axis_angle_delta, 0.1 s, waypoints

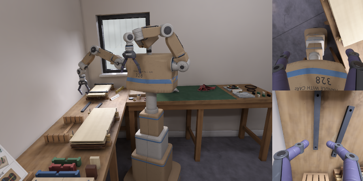R 66 -726 164, 0 0 -100, -39 92 0, 40, tips 0 -28 146, 0 28 147. L 279 -52 465, 0 0 -100, 0 -100 0, 126, tips 0 75 146, 0 -74 147. Base. Camera 1370 523 688, -86 -42 -29, -43 90 -5

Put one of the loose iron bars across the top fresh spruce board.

right position: 0.0 0.1 0.0; rotation: -0.85 -0.31 0.44 0.2; gripper: 4.0; thumb: 0.0 0.0 0.0; index: 0.0 0.0 0.0
left position: 0.0 0.0 0.0; rotation: -0.91 -0.42 0.06 0.2
base: 0.3 -1.5 -0.7
